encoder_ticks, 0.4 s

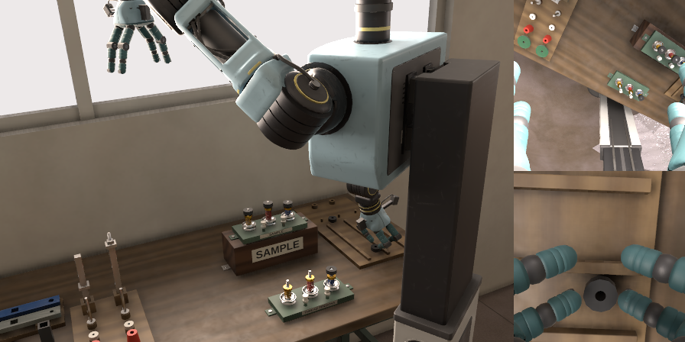R joints 33 66 -106 114 30 -67 -76, 152 -342 30, -16 -31 -94, -89 46 0, 26, tips 19 -21 109, 19 21 109, -19 21 109, -19 -21 109. L joints 131 5 -128 43 -40 101 -62, 559 115 606, 0 0 -100, 0 -100 0, 112, tips 19 66 131, 19 -66 131, -19 -66 131, -19 66 131. Torso joints 832. Base. Camera -323 847 777, 57 -73 -37, -80 -59 -5
2419,2800,841,3345,2392,1283,1184,26,19,-21,109,19,21,109,-19,21,109,-19,-21,109,3539,2106,587,2532,1596,3200,1344,112,19,66,131,19,-66,131,-19,-66,131,-19,66,131,832,0,0,2048

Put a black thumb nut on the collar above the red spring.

2414,2792,844,3331,2401,1290,1192,17,19,-15,109,19,15,108,-19,15,108,-19,-15,108,3539,2106,587,2532,1596,3201,1344,112,19,66,131,19,-66,131,-19,-66,131,-19,66,131,832,0,0,2048
